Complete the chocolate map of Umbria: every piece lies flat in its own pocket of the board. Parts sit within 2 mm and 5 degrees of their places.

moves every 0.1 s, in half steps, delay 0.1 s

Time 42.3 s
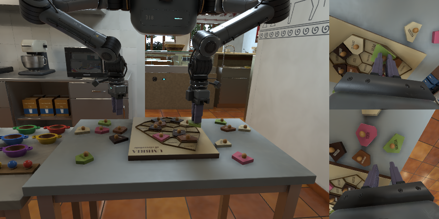C517 R441574469500600500444500583033e377469452 L528570436500600500525500403014e590463447

R453520503500502500500e456496554 L496528489
R480514500e483498523 L502520498
R496508499e497502505 L502508498
Re502504500
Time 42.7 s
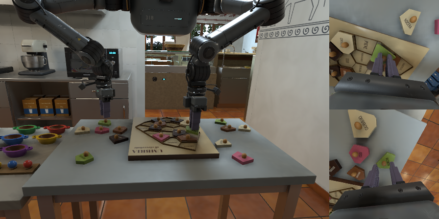C517 R430578470500600500445500583033e365468465 L526575432500600500520500402014e586466446

hold
hold
hold
R500512500 L502508502
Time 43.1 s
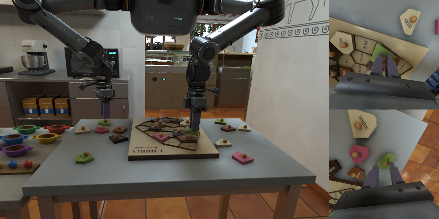C517 R430579469500600500445500583033e365468465 L526576432500600500520500402014e586466446

R500522500 L502516502
R500526502 L502518502
R500524500500500500478 L500518500500500500519
R500516500
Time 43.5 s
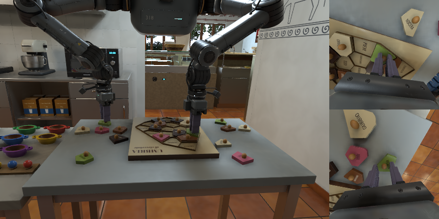C517 R430583470500600500445500584033e366470464 L526579432500600500520500402014e586468446

hold
hold
L500500500
hold
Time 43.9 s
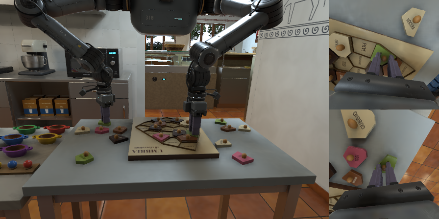C517 R430585470500600500445500584014e367471464 L526580432500600500520500402031e585468446

R502496500 L500498500
R502476498500500500497 L500486498
R507456495500502500506 L505474495
R528442483500510500500 L520472480
